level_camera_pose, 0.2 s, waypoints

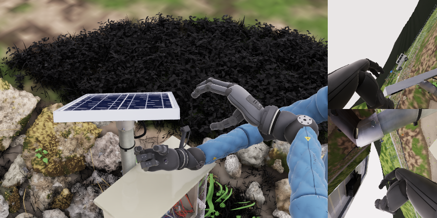R -55 898 834, -15 -83 -54, -97 23 -7, 16, tips 17 24 123, 25 68 125, 6 44 75, -13 40 67. L 97 710 795, -82 54 22, 37 77 -52, 75, tips 17 -1 123, 28 -92 125, 6 -93 125, -17 -93 121. Camera 2398, -1 67 75, 100 1 0
R486724459485417446403523493016t500500500i500500500m500500500r500500500 L524678449418554522537577448075t500500500i500500500m500500500r500500500

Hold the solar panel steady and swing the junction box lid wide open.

R481723460485409461403520491016m500500499r500500499 L524679451416548525529579446074
